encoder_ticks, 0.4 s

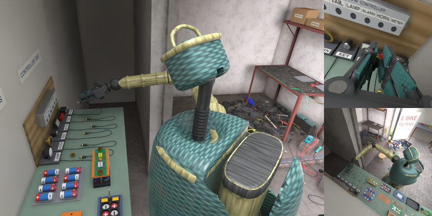R joints 98 51 75 92 125 17 -33, 948 -162 198, 60 70 -40, 76 -65 0, 13. Torso joints 595. Base. Camera -211 543 896, 52 -69 -50, -78 -62 4
3163,2625,2901,3094,3475,2242,1672,13,595,0,0,2048

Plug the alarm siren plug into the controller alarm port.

3260,2546,2773,3113,3409,2151,1831,0,595,0,0,2048
